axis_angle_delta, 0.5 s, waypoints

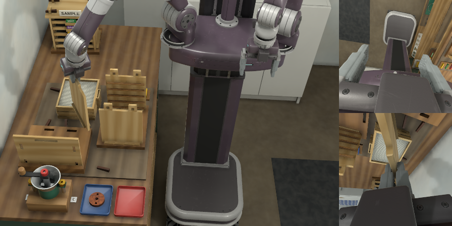R 241 -552 302, -30 -18 -94, 50 -86 1, 9. L 273 86 413, 0 0 -100, 0 -100 0, 94. Base. Camera 1491 -186 1457, -69 -1 -72, -5 100 3

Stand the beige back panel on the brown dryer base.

right position: -4.0 6.7 -1.2; rotation: 0.02 0.01 -1.00 28.3; gripper: 0.0
left position: -0.1 0.1 0.0; rotation: -0.79 -0.61 0.04 0.1
base: 0.0 0.0 0.0
